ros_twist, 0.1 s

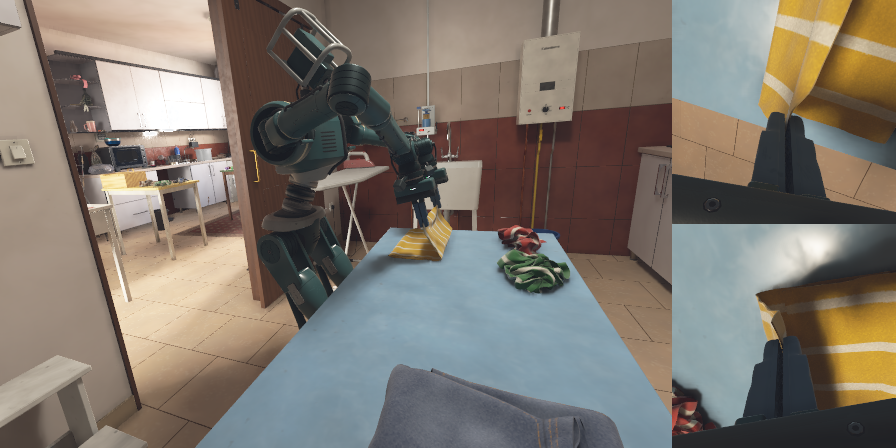R 434 -103 909, 24 0 -97, -97 0 -24, 2. L 440 139 909, 24 1 -97, -97 0 -24, 2. Base. Camera 592 -1061 1172, -40 88 -25, 91 40 -8

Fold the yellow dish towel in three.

right_twist: {linear: {x: -0.101, y: 0.002, z: -0.059}, angular: {x: -0.04, y: -0.28, z: 0.00}}
right_gripper: {position: 0.000}
left_twist: {linear: {x: -0.101, y: 0.003, z: -0.059}, angular: {x: 0.01, y: -0.28, z: -0.04}}
left_gripper: {position: 0.000}
cmd_vel: {linear: {x: 0.000, y: 0.000}, angular: {z: 0.00}}
